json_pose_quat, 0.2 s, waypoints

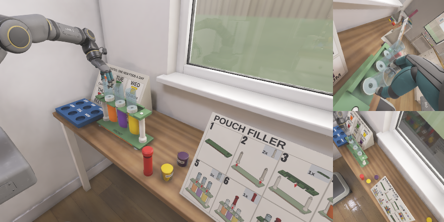R 561 80 241, 0 0 -100, -9 -100 0, 37, tips 13 13 105, 19 64 105, 4 63 106. Base. Camera 146 -572 532, 70 51 -51, 61 -79 4
{"arm": {"position": [0.561, 0.080, 0.241], "rotation": [0.000, -0.999, 0.043, -0.002], "gripper": 0.037, "thumb": [0.013, 0.013, 0.105], "index": [0.019, 0.064, 0.105], "middle": [0.004, 0.063, 0.106]}, "base": [0.000, 0.000, 0.000]}

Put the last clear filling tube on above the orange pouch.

{"arm": {"rotation": [0.000, -0.999, 0.035, -0.001], "gripper": 0.022, "thumb": [0.014, 0.021, 0.104], "index": [0.018, 0.059, 0.104], "middle": [0.004, 0.060, 0.105]}}
